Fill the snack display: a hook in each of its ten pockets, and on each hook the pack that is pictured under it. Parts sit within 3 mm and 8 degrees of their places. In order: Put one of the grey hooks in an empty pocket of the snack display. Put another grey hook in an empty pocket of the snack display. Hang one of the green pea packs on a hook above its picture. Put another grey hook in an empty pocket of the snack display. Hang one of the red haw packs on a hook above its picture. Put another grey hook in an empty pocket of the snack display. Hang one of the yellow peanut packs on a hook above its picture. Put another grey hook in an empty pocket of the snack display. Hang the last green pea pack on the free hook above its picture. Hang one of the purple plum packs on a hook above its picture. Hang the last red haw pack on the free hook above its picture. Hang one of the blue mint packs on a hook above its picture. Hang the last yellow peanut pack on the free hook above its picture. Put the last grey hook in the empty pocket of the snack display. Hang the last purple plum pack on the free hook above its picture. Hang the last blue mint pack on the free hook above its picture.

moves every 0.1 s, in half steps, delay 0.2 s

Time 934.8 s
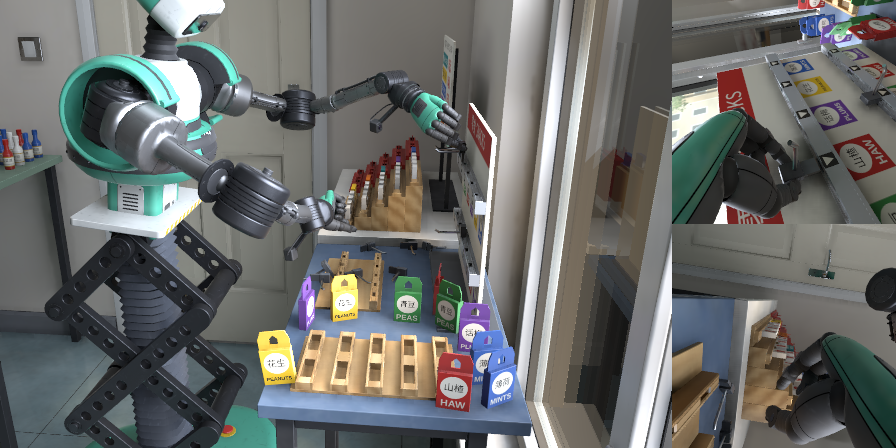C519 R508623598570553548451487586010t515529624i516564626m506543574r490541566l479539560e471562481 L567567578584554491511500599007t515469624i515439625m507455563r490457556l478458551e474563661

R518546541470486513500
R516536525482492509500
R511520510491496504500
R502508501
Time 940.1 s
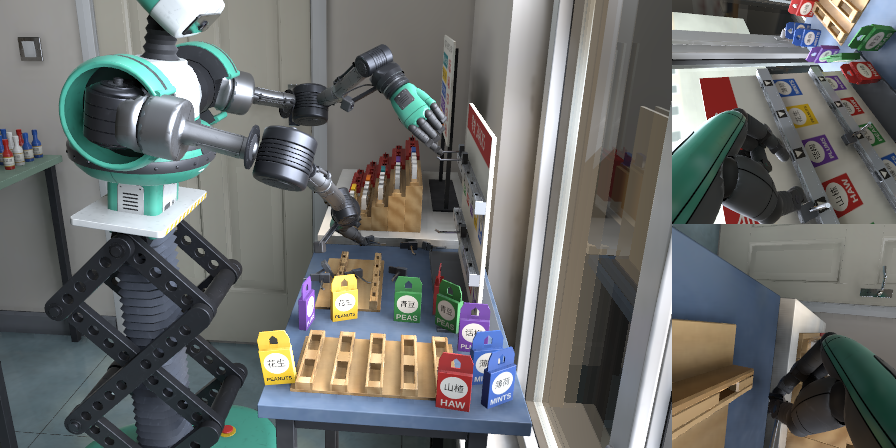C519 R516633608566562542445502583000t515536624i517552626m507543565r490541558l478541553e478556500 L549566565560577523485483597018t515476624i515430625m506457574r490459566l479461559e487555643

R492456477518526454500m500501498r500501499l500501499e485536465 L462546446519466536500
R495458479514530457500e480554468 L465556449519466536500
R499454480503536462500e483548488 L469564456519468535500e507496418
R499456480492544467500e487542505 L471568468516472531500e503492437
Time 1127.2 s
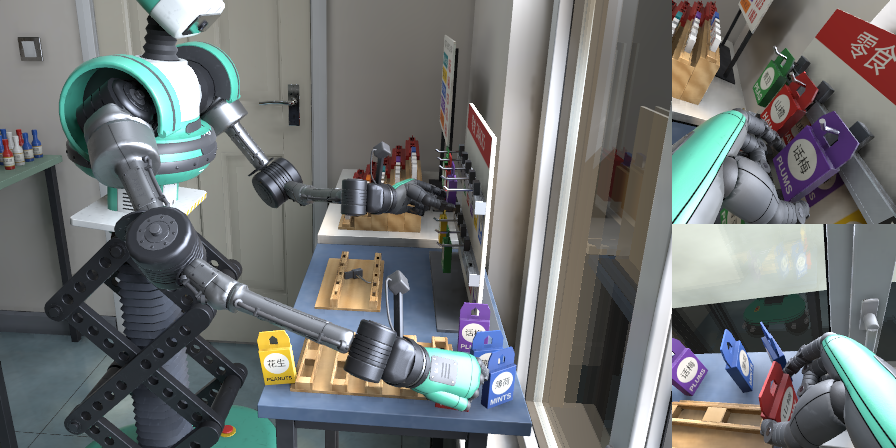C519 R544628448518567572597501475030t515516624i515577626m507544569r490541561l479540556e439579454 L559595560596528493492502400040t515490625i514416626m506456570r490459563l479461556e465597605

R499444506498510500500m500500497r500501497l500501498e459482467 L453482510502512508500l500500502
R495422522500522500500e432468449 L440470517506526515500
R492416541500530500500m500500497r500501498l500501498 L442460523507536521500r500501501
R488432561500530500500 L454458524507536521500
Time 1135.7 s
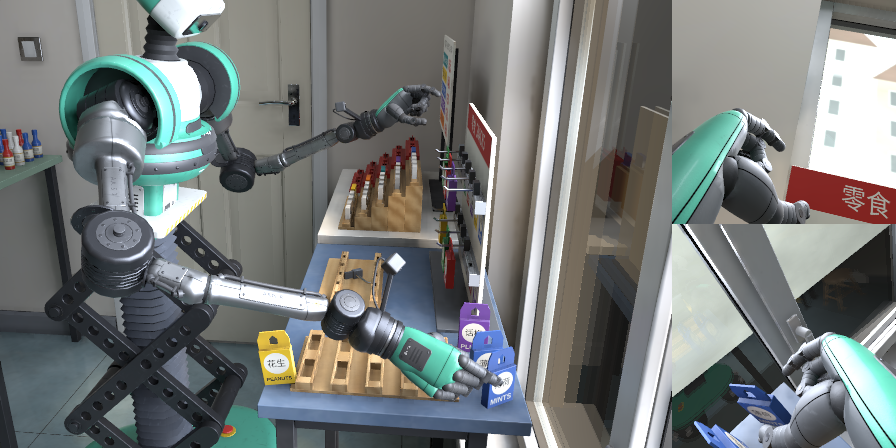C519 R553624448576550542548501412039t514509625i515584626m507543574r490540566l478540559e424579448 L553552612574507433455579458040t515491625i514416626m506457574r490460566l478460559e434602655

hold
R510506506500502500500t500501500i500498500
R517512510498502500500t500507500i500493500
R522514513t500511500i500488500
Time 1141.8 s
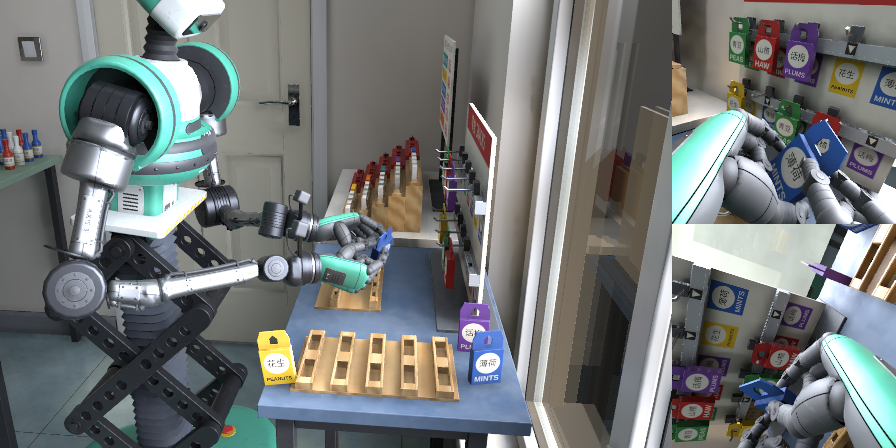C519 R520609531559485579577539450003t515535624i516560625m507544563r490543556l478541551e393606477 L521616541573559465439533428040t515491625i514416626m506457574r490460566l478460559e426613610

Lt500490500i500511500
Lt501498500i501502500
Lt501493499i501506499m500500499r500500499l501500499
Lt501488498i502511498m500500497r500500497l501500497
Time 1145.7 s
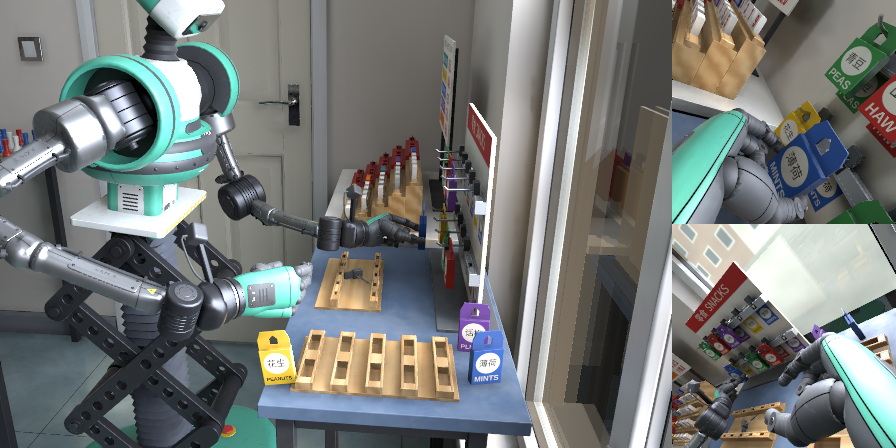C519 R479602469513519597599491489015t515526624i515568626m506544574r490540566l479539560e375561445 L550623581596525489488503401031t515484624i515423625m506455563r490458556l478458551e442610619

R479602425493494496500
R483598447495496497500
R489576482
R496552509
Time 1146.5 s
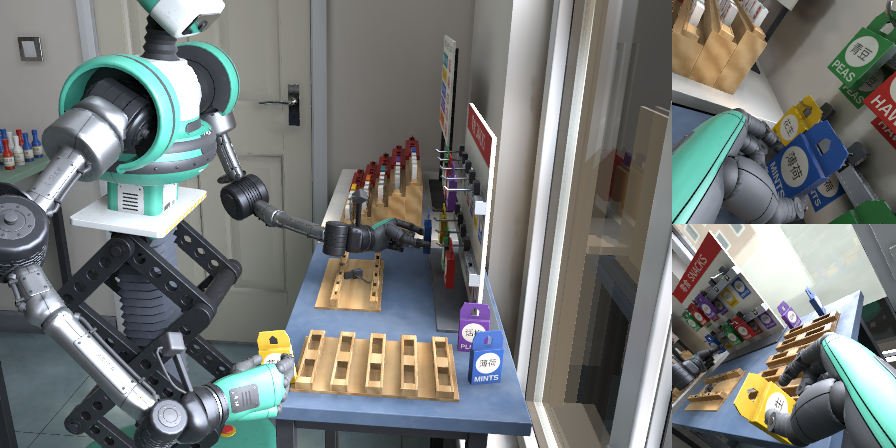C519 R474626457509523597599487494015t515526624i515568626m506544574r490540566l479539560e388572444 L550624581596526489488503401031t515484624i515423625m506455563r490458556l478458551e442610618

hold
Rt500495500i500505500 L502500500498498499500
Rt500489500i500511500 L506500501494496499500
Rt500484500i500515500 L512500499494496499500
Rt500483500i500516500 L518498498
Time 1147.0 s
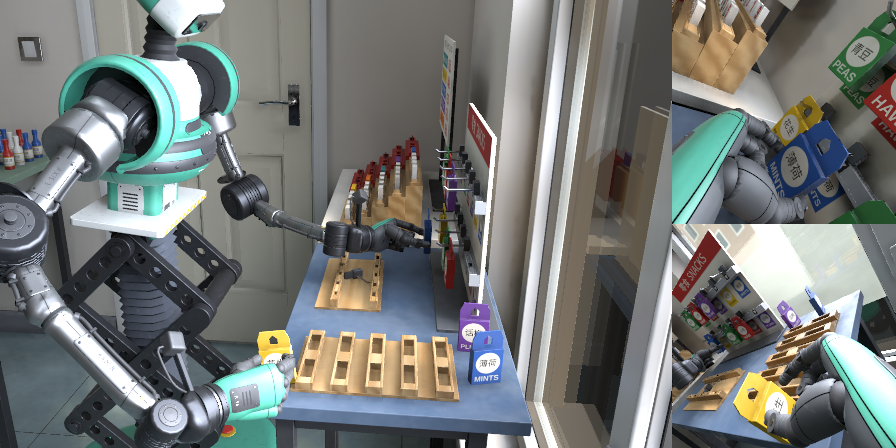C519 R474626457509523597599487494023t515521624i515573626m506544574r490540566l479539560e388572444 L551624581596525490490501401031t515484624i515423625m506455563r490458556l478458551e443610617

Rt500489500 L520502497
L520506499
L520508499
L520504497
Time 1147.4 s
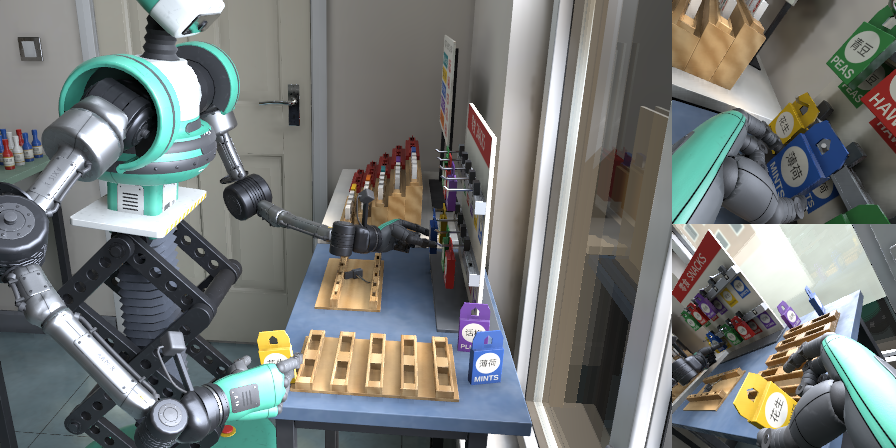C519 R474626457509523597599487494046t515505625i515589626m506544574r490540566l479539560e388572444 L555625581596525491491500400031t515484624i515423625m506455563r490458556l478458551e445609615

R501500504 L518502498
R500504510498500499500 L518502498
R499506515 L516500498
R500506516498500499500 L512502499
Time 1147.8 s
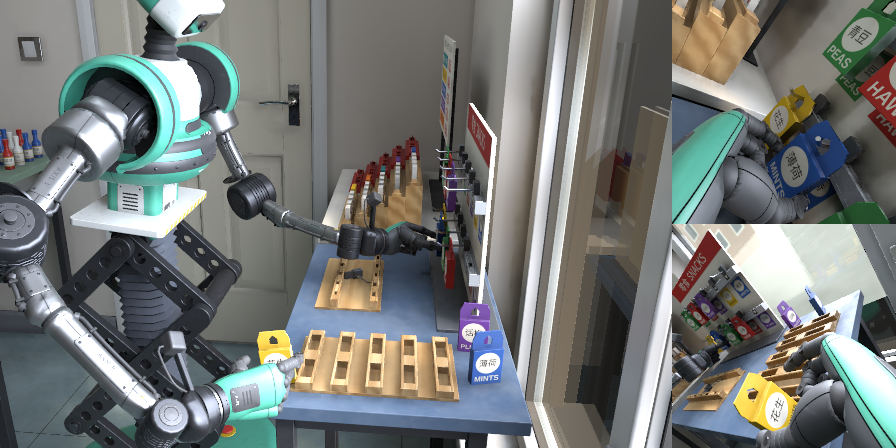C519 R474627458509524597599487494047t515504624i515589626m506544574r490540566l479539560e388572444 L559625580596525491491500400031t515484624i515423625m506455563r490458556l478458551e448608613

R502504518 L508506500
R503504520 L504506499
R501506522 L502506500
R502506524
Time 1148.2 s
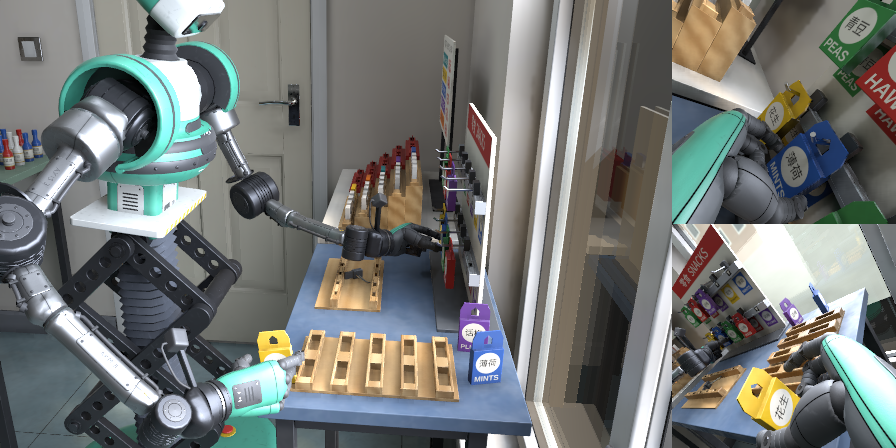C519 R475628461509525596599486494047t515504624i515589626m506544574r490540566l479539560e387572445 L561626580596525491491499400031t515484624i515423625m506455563r490458556l478458551e450607612

R500504518
R500502510 L498500500
hold
hold
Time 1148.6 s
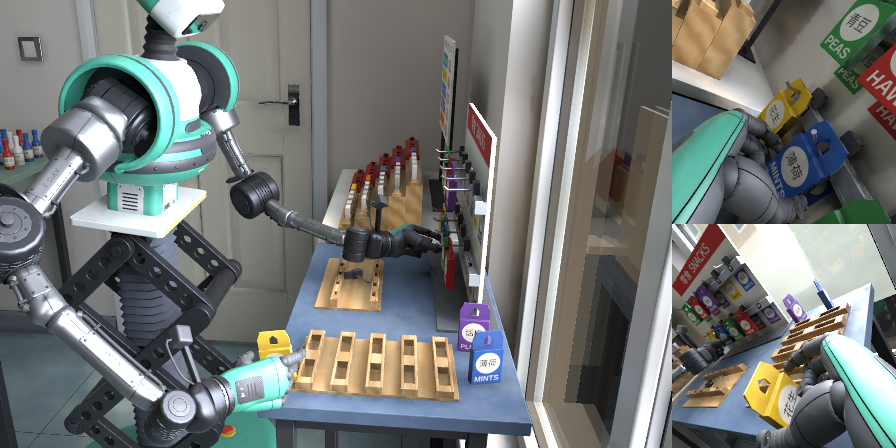C519 R475629465510525596599486494047t515504624i515589626m506544574r490540566l479539560e386573445 L561627580596525491491499400031t515484624i515423625m506455563r490458556l478458551e450607612

hold
Rt500505500i500496500 Lt500492499i501507499
Rt500510500i500490500 Lt499500500i500501500
Rt500511500i500489500 Lt500501500i500499500
Rt500510500i500489500 Lt500502500i500499500
Rt500501500i500498500 Lt500502500i500498500
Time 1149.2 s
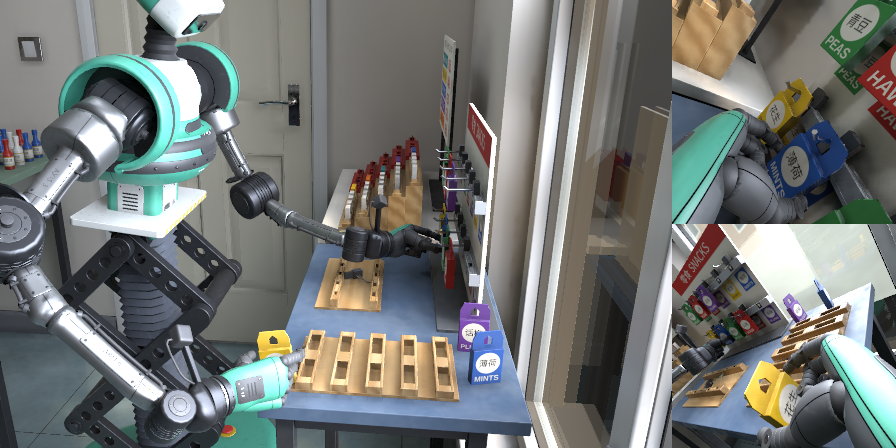C519 R475629465510525596599486494037t515511625i515582626m506544574r490540566l479539560e386573445 L560627580596525491491499400033t515486624i515422625m506455563r490458556l478458551e450607612

Rt500505499i500494499m500500498r500500499l500500498 Lt500502500i500497500
Rt501511498i501489498m500500497r500500497l501500497 Lt500504500i500495500m500501504r500500503l500501503
Rt501513498i501487498m500500497 Lt500503500m500502507r500501504
Rt501516498i502485498m500500497r500500497l501501497 Li500498500m500502507r500502507l501502506
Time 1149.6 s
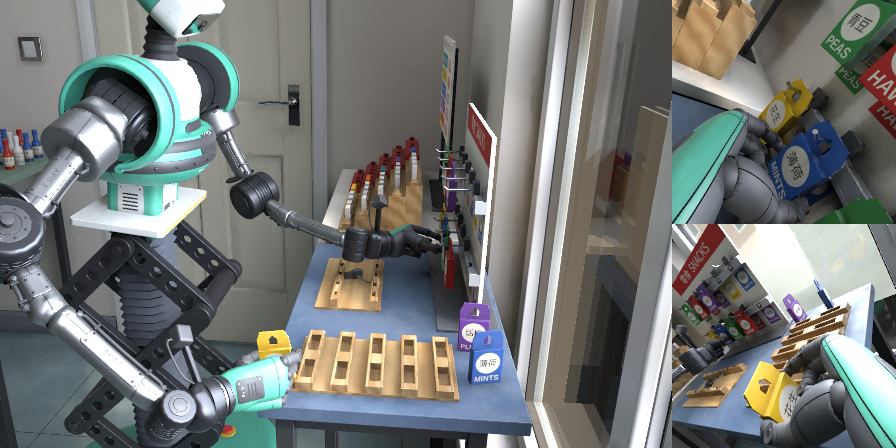C519 R475629465510525596599486494031t515515624i515577625m506544573r490540564l479539558e386573445 L560627580596525491491499400037t515489624i515418625m506455563r490458557l478458551e450607612

Rm500500497r500500497 Lm500500506l500501503
Rm500500497l500500498 L494490499m500500505r500500504l500500503
Rm500500497r500500497l500500498 L480478503r500500502l500500502
R500488500 L469472524m500500502r500500502
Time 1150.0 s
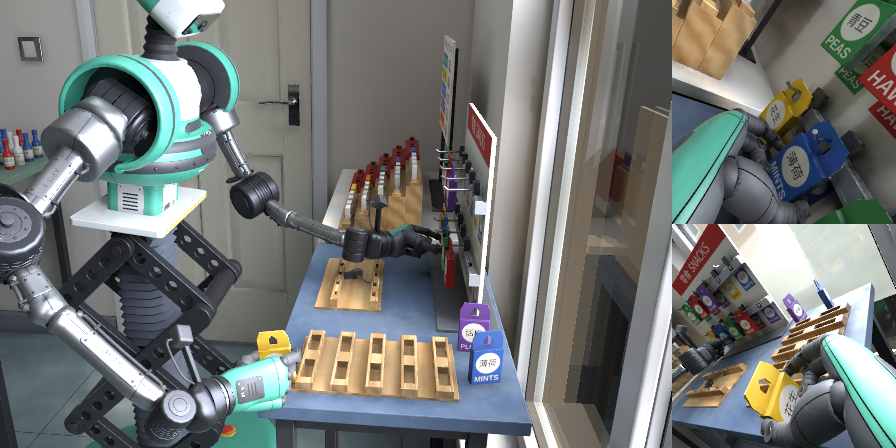C519 R475629465510525596599486494030t515516624i516577625m506544569r491540561l479540555e386573445 L560626580596525491491499400040t515491624i515416625m506457572r490460564l478460556e449607612

R500468498500502500500m500500497r500501497l500501498e484482496 L461476561
R506444507500510500500e466468496 L467488591t500499500r500500501l501500501
R517424520500522502500m500500497r499501498l500501498e447460503 L476502605
R536416538502532501500 L487510596
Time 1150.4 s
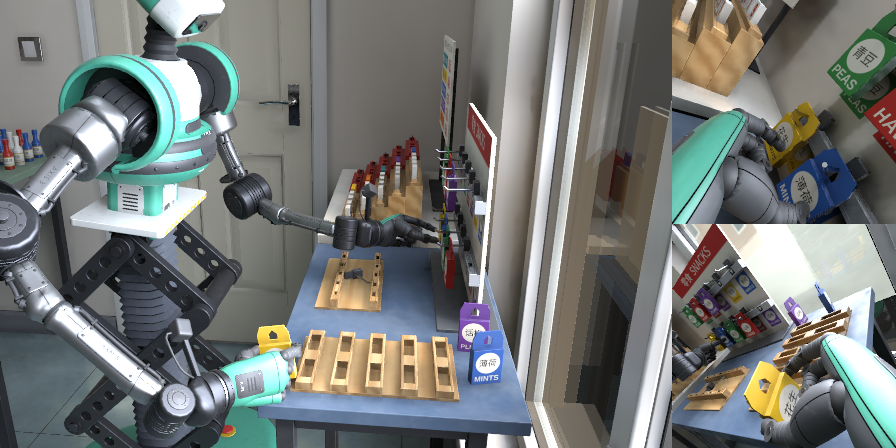C519 R476623465512525596599486491030t515516624i516577625m506544565r491541558l479541553e383569445 L553622590596526490490500400040t515491624i515416625m506457574r490460565l478460558e442610623

R554422553504540501500 L492512576l500501501
R565434564505544503500m500501499r500501499l500501499 L495510547
R571442569505546503500 L498504519
R571448571505548503500
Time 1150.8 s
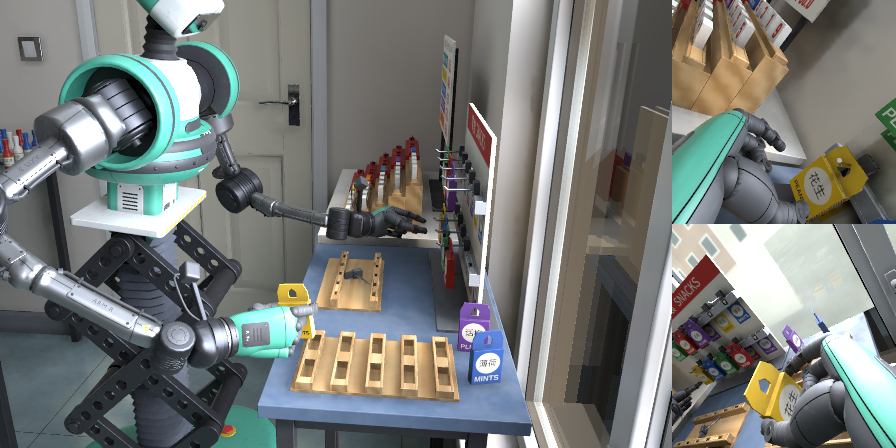C519 R486608475535523591594488467030t515516624i516577626m506544563r490542556l478541551e372565448 L551623605596525490490500401039t515490624i515416625m506457574r490460566l479461559e436610634

R571454571503550503500
R570456573503552503500
R568456576503552503500
R567456580505550503500e550636601
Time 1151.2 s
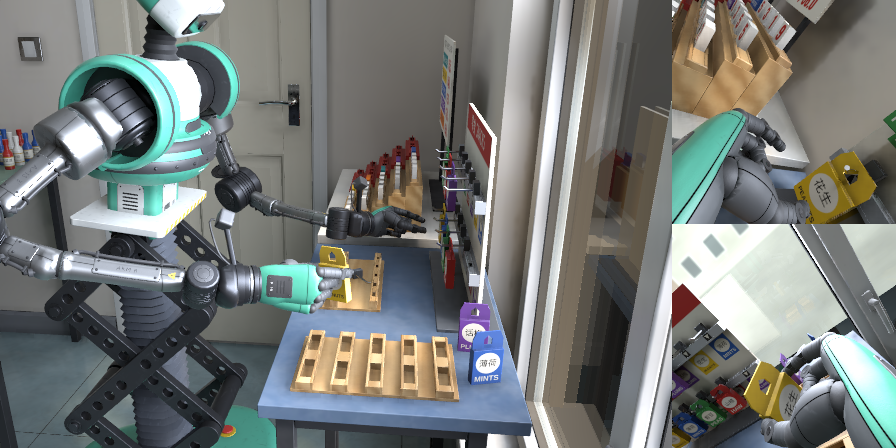C519 R503597490566522571574491434030t515516624i516577626m506545563r490542556l478542551e370578456 L551624606596525491490500400039t515490624i515416625m506457574r490460566l479461560e436610634

R566458585505550503500e574640626
R565460589505550503500e592630657
R562460594503550503500e605602676
R559462599503548503500e619566656
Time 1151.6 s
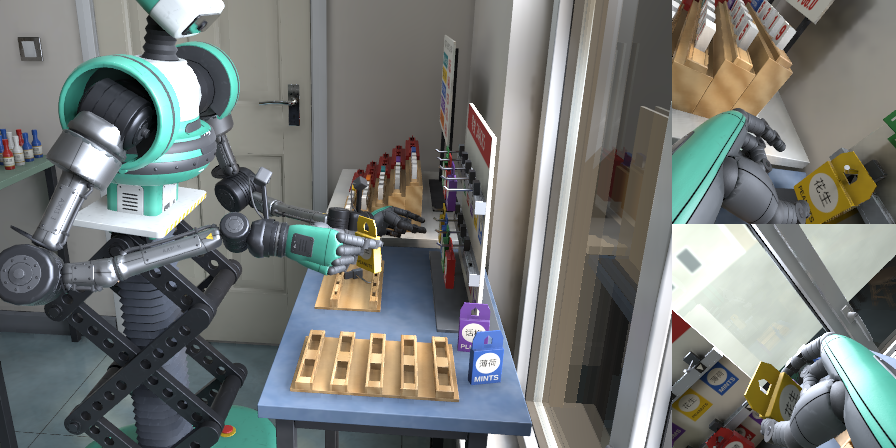C519 R515590503585522548550495414030t515516624i516577626m506545563r490542556l478542551e383605481 L551624606596525491490500400039t515490624i515416625m506457574r490460566l479461560e436610634

R556464604503546503500e632536618
R555468606503546503500e646512590
R557468605503546503500e655490579
R562472600503542503500e657470568
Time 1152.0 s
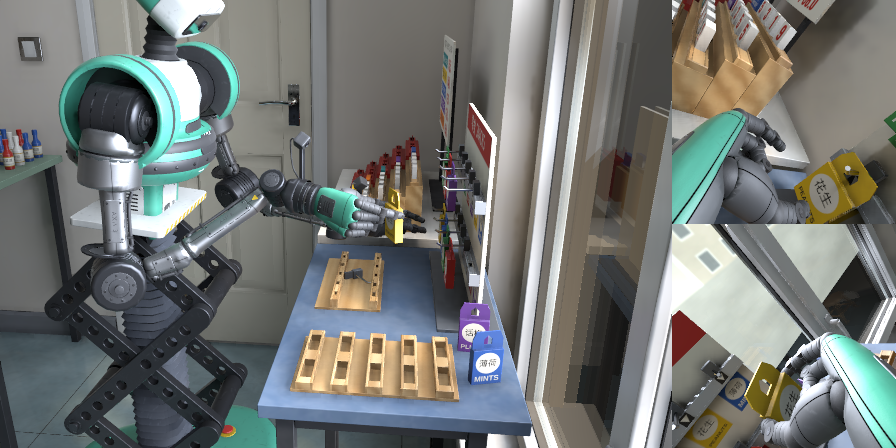C519 R527583522596523518519498402030t515516624i516577626m506545563r490542556l478542551e409614507 L551624606596525491490500400039t515490624i515416625m506457574r490460566l479461560e436610634

R569480588503536503500e652452555
R566490560502528501500e626448533
R558498527502518501500e589456511
R538504503e550474496
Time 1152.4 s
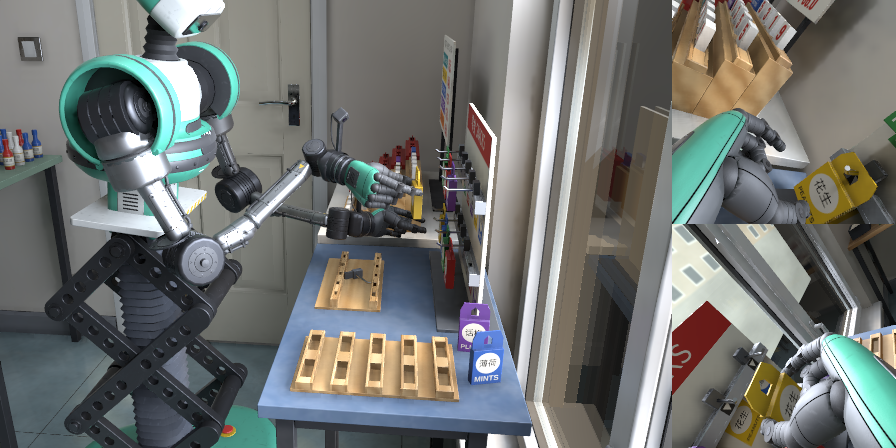C519 R541579539597523493493500400030t515516624i516577626m506545563r490542556l478542551e438606519 L551624606596525491490500400039t515490624i515416625m506457574r490460566l479461560e436610634

R517504496500502502500
hold
hold
Rt503515498r500501500
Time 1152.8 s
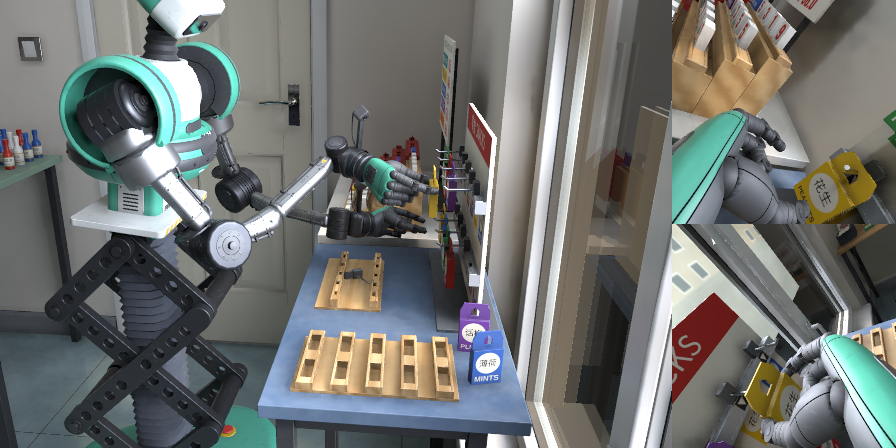C519 R546580539596524489489500401030t515516624i516577626m506545563r490542556l478542551e445602518 L551624606596525491490500400039t515490624i515416625m506457574r490460566l479461560e436610634

R502498500
R506498501e509494496
R511498501e517490492
R515498501e520488491
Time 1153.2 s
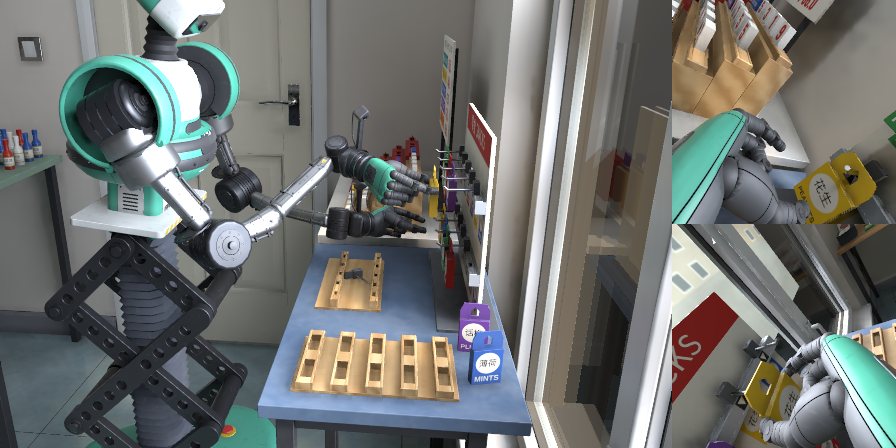C519 R546580539596524489489500401030t517516624i516577626m506545563r490543556l478542551e445602518 L551624606596525491490500400039t515490624i515416625m506457574r490460566l479461560e436610634

R518500500499500502500t500515498e520488491
R522504499e520488491
R522508497e518488489
R520506497e518488489
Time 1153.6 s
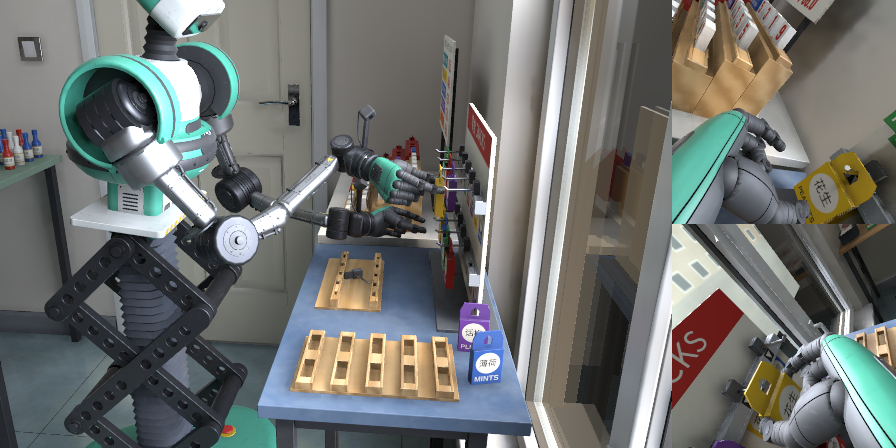C519 R550580539596525489489500401030t516516624i516577626m506545563r490543556l478542551e450599516 L551624606596525491490500400039t515490624i515416625m506457574r490460566l479461560e436610634

R518502498e518486489
R516502500e517486492
R516500500e517486492
R514504499e515488492
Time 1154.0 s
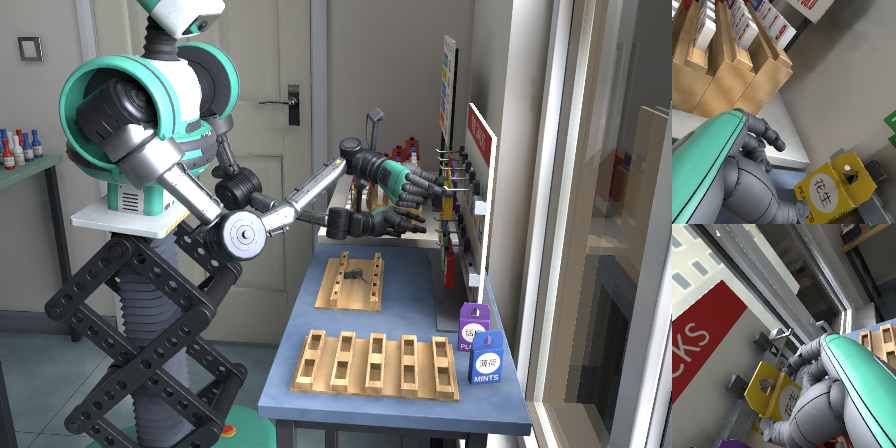C519 R554581538596525489489500401030t516516624i516577626m506545563r490543556l478542551e453597514 L551624606596525491490500400039t515490624i515416625m506457574r490460566l479461560e436610634

R512504497e514490490
R506506499e510492489
R502506500e508494490
Re504498493
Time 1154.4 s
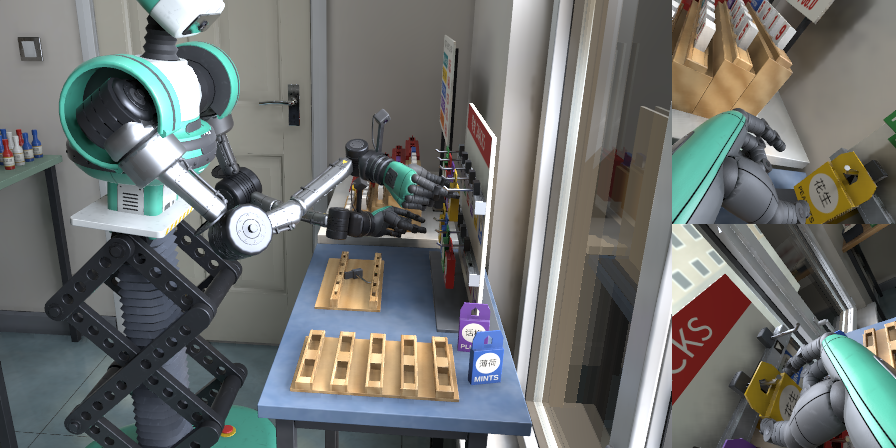C519 R556582538596525489489500401030t516516624i516577626m506545563r490543556l478542551e456594513 L551624606596525491490500400039t515490624i515416625m506457574r490460566l479461560e436610634

hold
hold
hold
hold
Rt500507499i500492499 L490498492509510502500t500495500i500506500e495494522
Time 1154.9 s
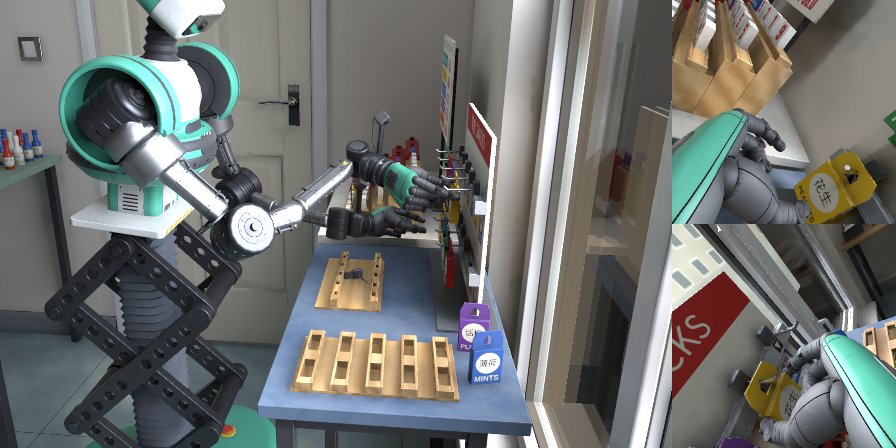C519 R556582538596525489489500401030t516516624i516577626m506545563r490543556l478542551e457594512 L551624606596525491490500400039t515490624i515416625m506457574r490460566l479461560e436610634

Rt501500500i500499500 L478498485520522505500t500489500i500511500e488490542
Rt500499500i500501500 L468498479529534507500t500489500i500512500
Rt500499500i500502500 L465496476535540508500t500490500i500511500
Rt499498500i500502500 L467494475537544507500t500492500i500505500
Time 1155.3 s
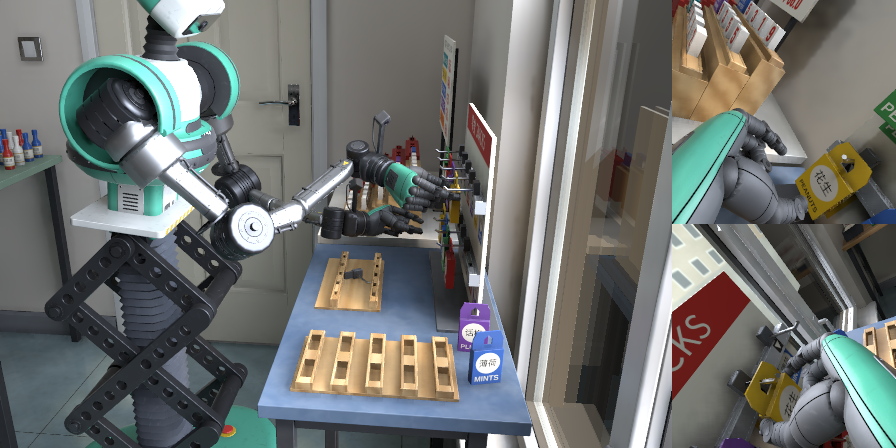C519 R556582538596525489489500401032t516514624i515579626m506545563r490543556l478542551e456594512 L548623603594530481477510403025t515481624i515426625m506457574r490460566l479461560e434608641

R496498501t500497500i501502500 L469496475537544507500t500498500i500504500
R478494501t499494500i500506500m500499504r500499504l500498503e497504486 L471496476537544507500i500501500
R455488501i500505500m500498507e490510478 L471494476539546507500t500497499i500506499m500500499
R445478485m500498507r500497504l501498506e484514467 L472494478539546507500t500498500i500501500m499500500
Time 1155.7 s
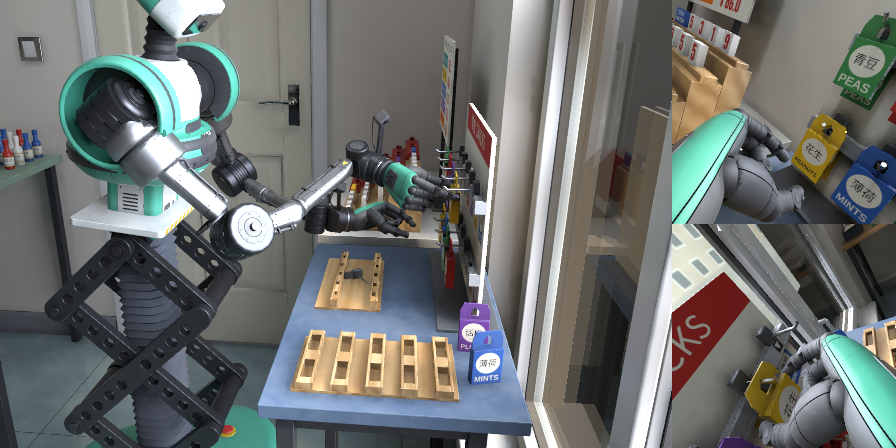C519 R555582538596525489489500401037t516511625i516582626m506544564r490543557l478542551e456594511 L541623597583542463449532420017t515476625i515432625m507457574r490460566l479461560e431603655

R447468468t500499500m500500506r500499505l500500504e482516461 L474494478537544509500t500496499i500503499
R460466456m500501504r500499505l500500502e486510458 L476494477537544509500t499500500i500498500m500500501
R474472455m500501503r500500504l500500502 L478494477537546509500
R490480469 L476494477539546507500t500501501
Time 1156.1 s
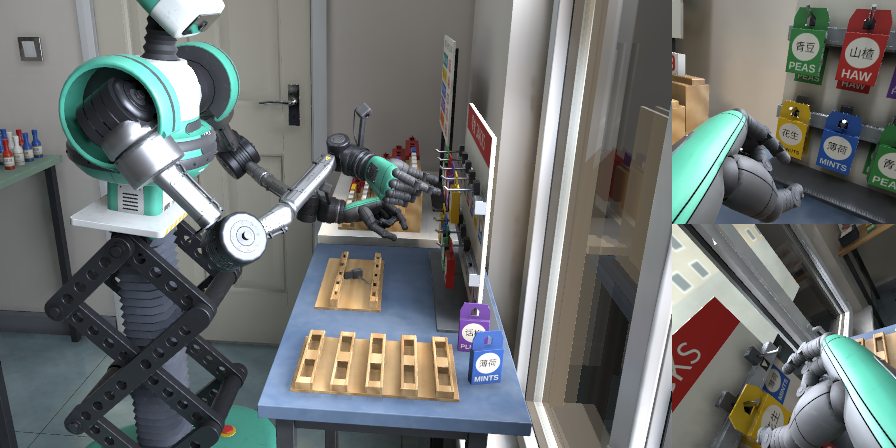C519 R545577533596525490489500401041t515508624i515585626m506543572r490540563l478540557e453597503 L535622592567558453426545450012t515473624i515435625m506457574r490460566l479461560e433593667

Rr500500501 L476494477539546507500e533438541
Rr500500501l501500501 L475494475537546509500e538438536
R500500500 L478494477537544509500e540440527
L477496475537544509500
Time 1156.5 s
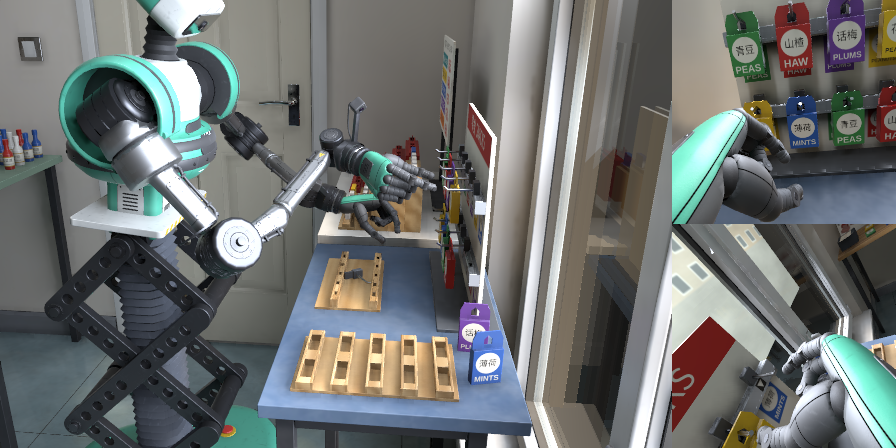C519 R543574530596525489489500401042t515508625i515585626m506544574r490540566l478540558e452597501 L529622587548574452413549489014t515474625i515433625m506457575r490460566l479461560e439581676

Rl500499501 L477496473539546509500
L475496473539546509500
L475498473539546507500
L474500471539546509500
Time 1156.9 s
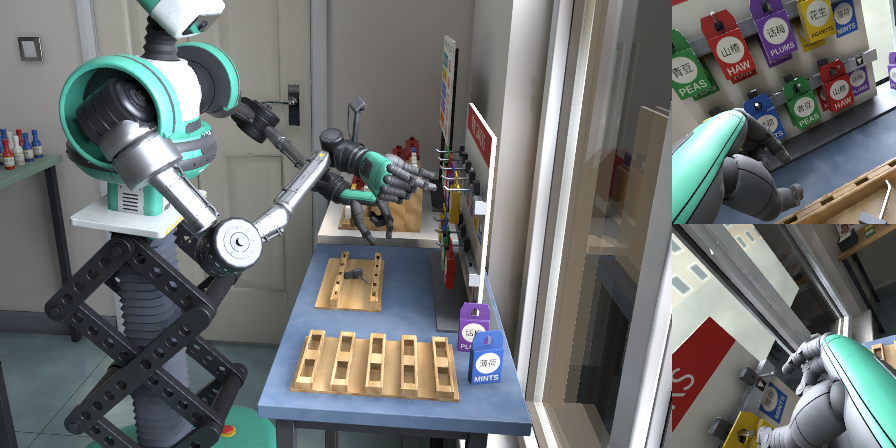C519 R543574529596525489489500401042t515508625i515585626m506544574r490540566l479539559e452597501 L524622581529588462414541529014t515474625i515433625m506457575r490460566l479461560e448571678

L472504470539546509500
L471506468539546509500
L471512468537546509500
L474520469537544509500
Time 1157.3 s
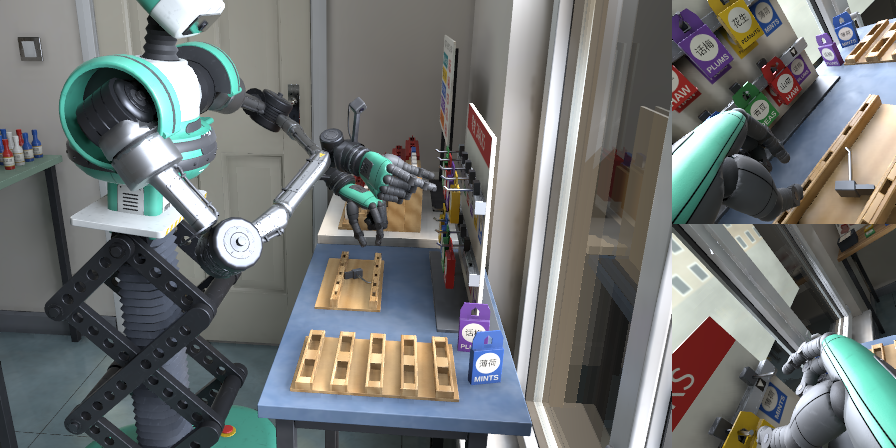C519 R543574530596525489489500401042t515508625i515585626m506544574r490540566l479539560e452597501 L518623576515597480426524563014t515474625i515433625m506457575r490460566l479461560e457564676

L475528473537542509500
L483534482531534507500
L494534491522524505500
L498524499511512501500
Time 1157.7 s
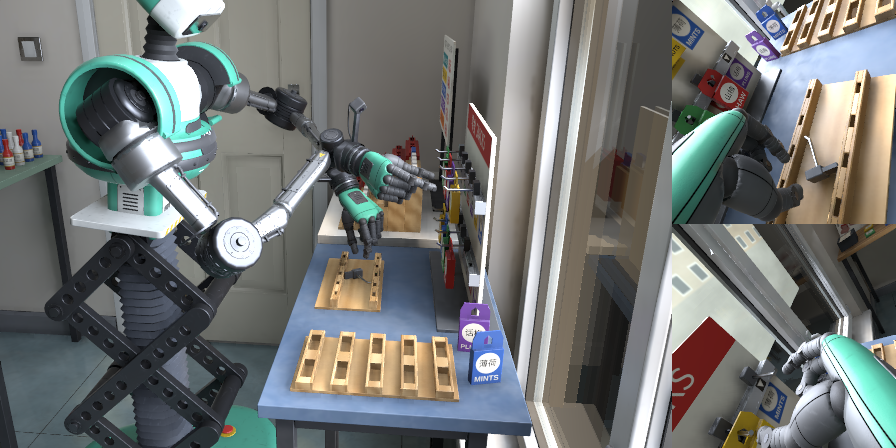C519 R543574529596525489489500401042t515508625i515585626m506544574r490540566l479539560e452597501 L513628571507600501447503585014t515474625i515433625m506457575r490460566l479461560e467563668

hold
hold
L500500500500500500500
hold
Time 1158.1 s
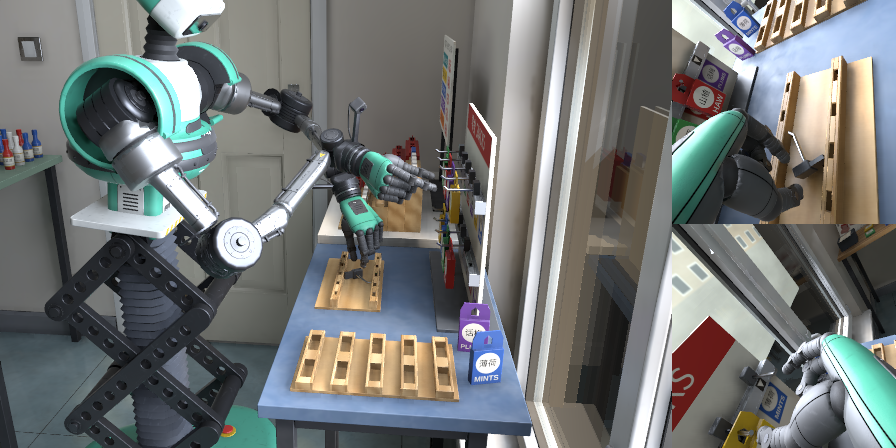C519 R543574530596525489489500401042t515508625i515585626m506544574r490540566l479539560e452597501 L513631571506600505452498587014t515474625i515433625m506457575r490460566l479461560e469564666

hold
L503502495
L504508491
L504516491
L501520496e504502493
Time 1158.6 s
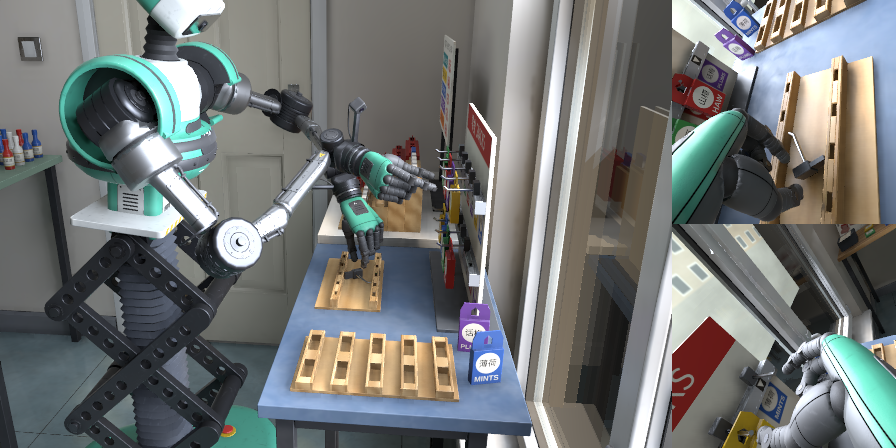C519 R543574530596525489489500401042t515508625i515585626m506544574r490540566l479539560e452597501 L513632570506600505452498587014t515474625i515433625m506457575r490460566l479461560e470564665

L500522502
L500522502
R498500500
L500506500
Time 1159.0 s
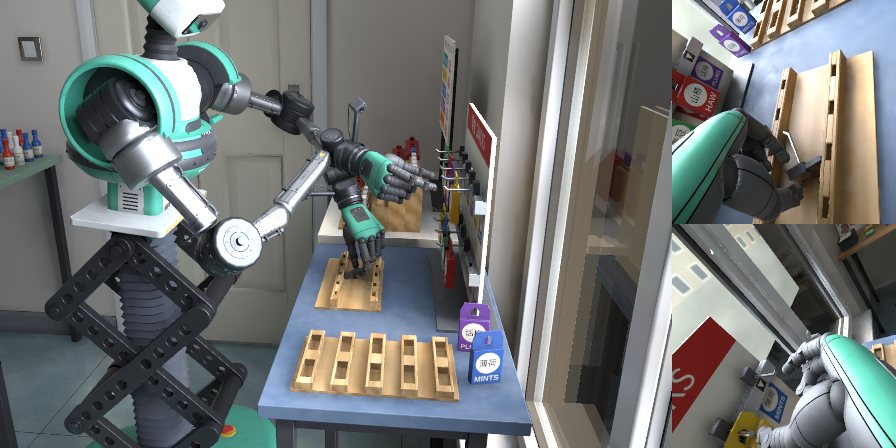C519 R543574530596525489489500401042t515508625i515585626m506544574r490540566l479539560e452597501 L514637570506600505452498587014t515474625i515433625m506457575r490460566l479461560e470565664

hold
hold
R485496499490494492500t500505500i500495500 Lt500493500i500503501
R469494501478488485500t500510500i500489500
R453496501466482480500t500511500i500489500e458522445 Lt500494500i500505500
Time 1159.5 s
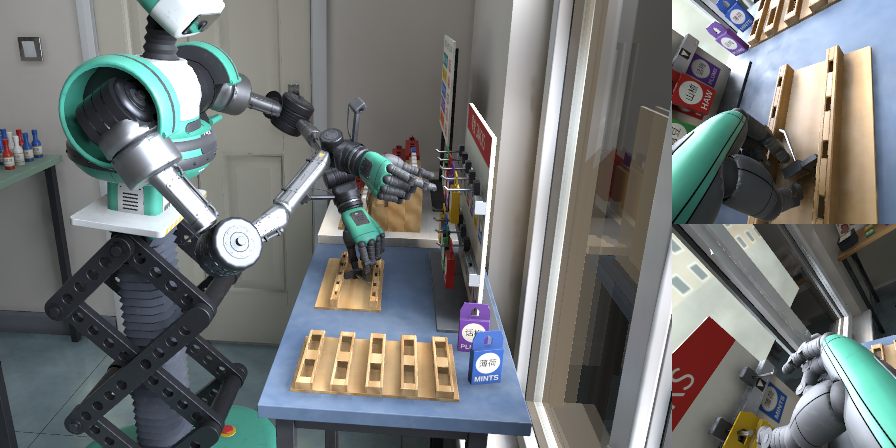C519 R543574530596525489489499401041t515508625i515585626m506544574r490540566l479539560e451598499 L514637570506600505452498587014t515473625i515433625m506457575r490460566l479461560e470566664

R449494502459478475500t500510500i500488500e449520436 Lt500494500i500507500
R447496503454476474500t500509500i500487500 Lt500495500i501507500
R449496502454474472500t500509500i500494500 Lt500494500i501506500
R451498502454474472500i500497500 Lt500497499i501504499
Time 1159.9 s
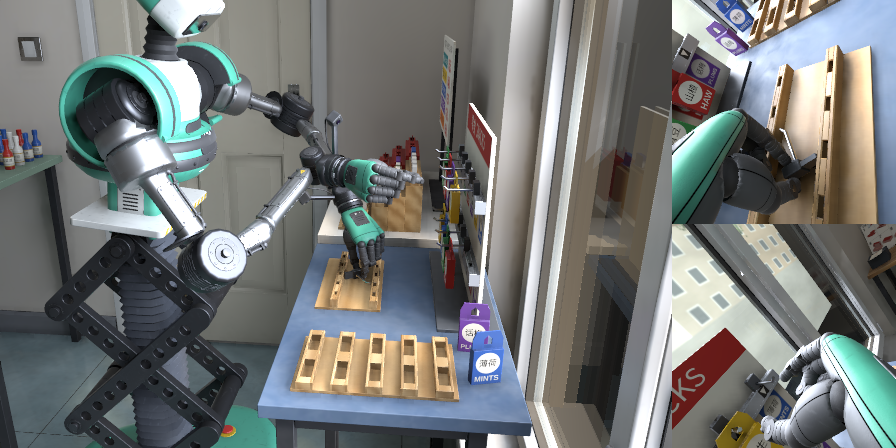C519 R533572531600507500502472404020t515522625i516569626m506544574r490540566l479539560e443601486 L514637570506600505452498587002t515465625i516440626m506457575r490460566l479461560e470566664

R455498501454474472500t500504499i500494499r500500499l500500499 Lt501493497i501508497m500500498r500500499l500500499
R455498501454474472500t500501500i500497500r499500500l500501500 Lt501488495i502512495m500500497r500500497l501500497
R455500501454474472500t500502499i500497499e475456422 L500496500t501487495m500500497
R457502500454476472500t500506499i501495499m500500499r500500499l500500499e478452427 L500480500496500501500m500500497r500500497l501499497
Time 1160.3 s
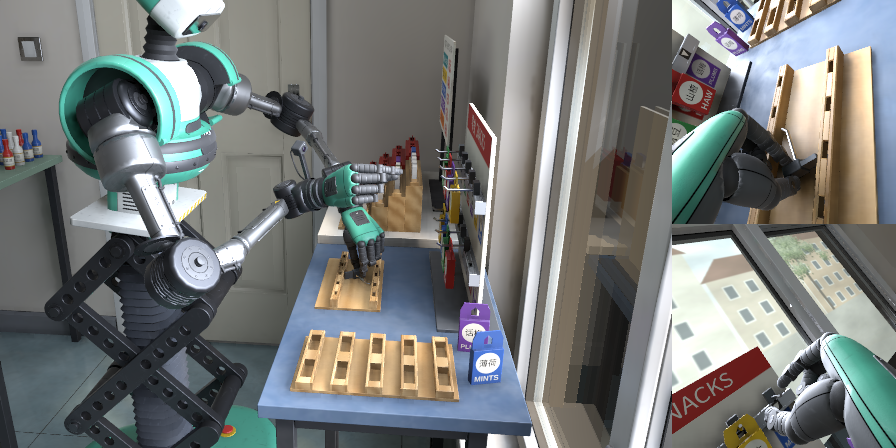C519 R524572532598493516509445417010t516528624i516563625m506544574r490540566l479539559e435596469 L514637570506600505452498587000t515464625i516441626m506457573r490460565l478461559e470566664

R457502502454474470500t499500500i499500500m500500501r501500500l501500500e480450435 L500460500491500498500t501488496m500500497r500500497l501499497
R458508506454474472500t500502499i500497499m500500499r500500499e480452443 L498438500477500491500i501512496m500500497
R457512509454474472500t499499501i499504501m500500501r500500501e488448451 L497424497463502484500m500500497r500500497l500500498
R460518512454474472500t500500501e494452460 L499422496454504480500
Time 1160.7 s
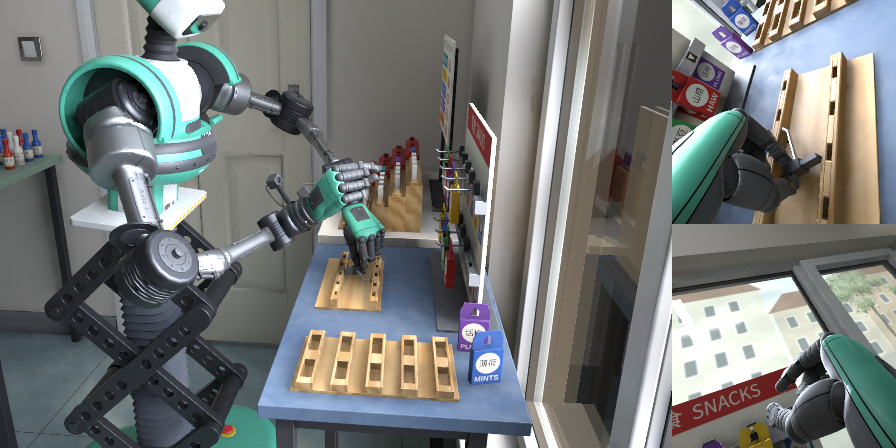C519 R515572533591483537509420441006t515531624i516560625m506544574r490540566l479539559e431586456 L514632570507600501452502588000t515463624i516441626m506457570r490460561l479460555e468564668

R462524513456474472500e497458470 L500426492449504478500m500500497r500499497l500500498
R471530515461478477500i500501500 L501432489447506478500
R481526513471484482500 L501432487445506478500m500500497l500499498
R490518509483490490500 L503436487447510478500r500499499
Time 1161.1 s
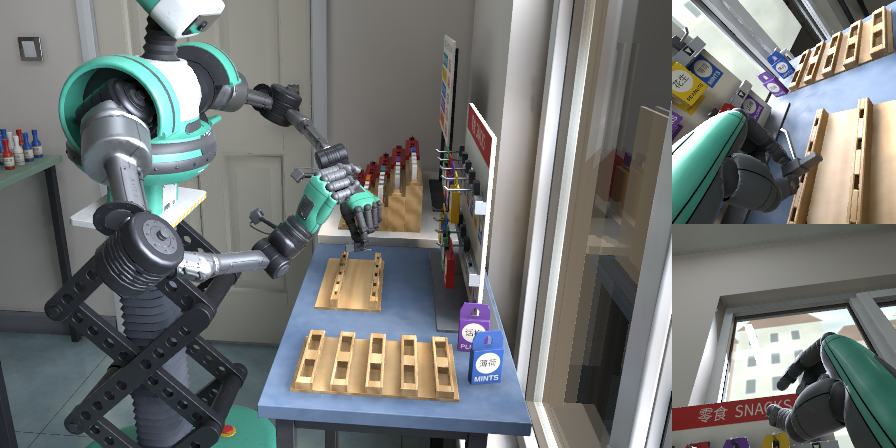C519 R506576536580483557501405470008t515530625i515563626m506544574r490540566l479539559e429578449 L514616568521593470456536582000t515463624i516441626m507456566r490460558l479460553e458561676

L501438487447512478500
L504438484447512476500m500499498r499499499l500499499
L505442480447512478500
L506442476449516476500
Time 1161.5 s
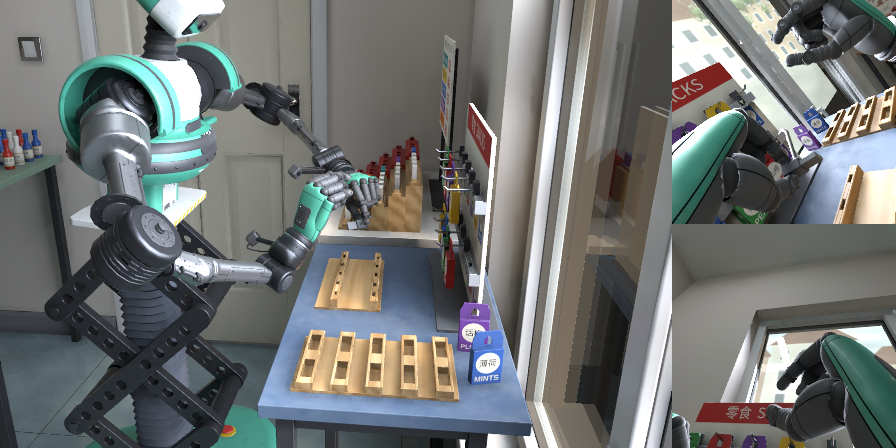C519 R504580538576484564496402481008t515530625i515563625m506544575r490540566l479539559e430577449 L515601563532569435472573563000t515463624i516441626m507456564r490458557l478459551e454562679

L509440471453520475500r500498499
L510440467454520474500
L512442464457520478500
L510452467467516481500
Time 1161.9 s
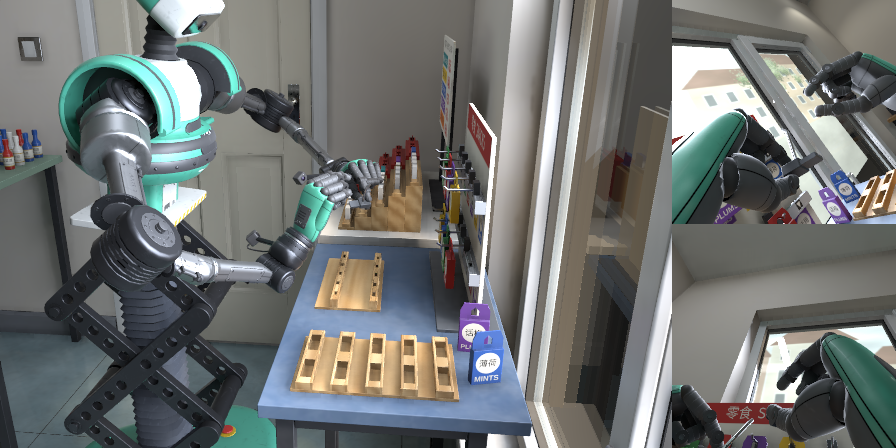C519 R504580538576484564496402480008t515530625i515563625m506544575r490540566l479539559e430577449 L517589558532542415490591541000t515463624i516441626m507455563r490457556l478458551e458568674

L507462471476512485500
L504478483485506491500
hold
hold
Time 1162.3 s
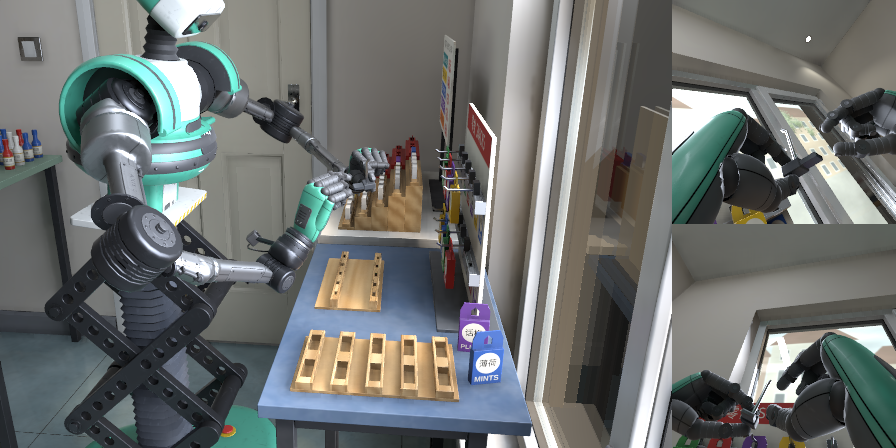C519 R504580538576484563496402480008t515530625i515563625m506544575r490540566l479539559e430577449 L519579552527518405505598520000t515463624i516441626m507455563r490457556l478458550e464572666

hold
hold
R506504509503500497500
R511508518507502494500
R514510525508502492500
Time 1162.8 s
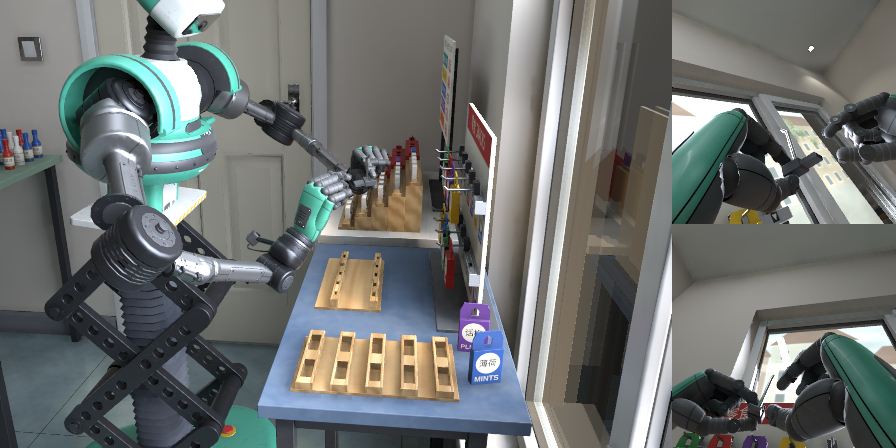C519 R504580538576484563496402480008t515530625i515563625m506544575r490540566l479539559e430577449 L519579551527517405505598519000t515463624i516441626m507455563r490457556l478458550e464573666

R517510527508502492500
R523502527
R527494526
R521490518
